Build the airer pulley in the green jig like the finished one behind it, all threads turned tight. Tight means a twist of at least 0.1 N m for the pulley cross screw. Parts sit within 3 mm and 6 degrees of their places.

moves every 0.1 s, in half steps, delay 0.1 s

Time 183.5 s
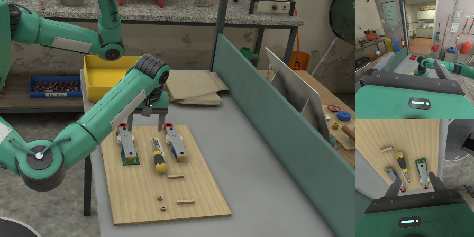C529 R492669539496597526402501481078e438653460 L474573577559507420421522443110e448651662

done
